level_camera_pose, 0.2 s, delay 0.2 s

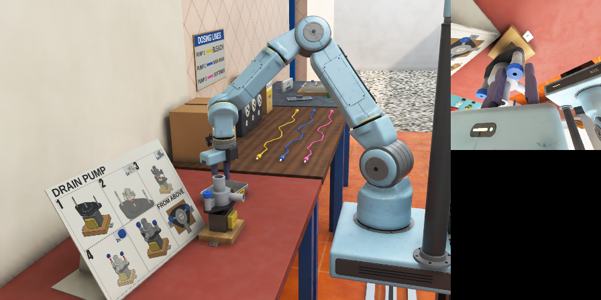R -24 490 1288, -1 100 0, 75 1 66, 33. Base. Camera 643, -2 30 95, 100 5 0
R494623572499600500575501566033 B500500500

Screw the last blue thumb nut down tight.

R494623572499600500573501568033
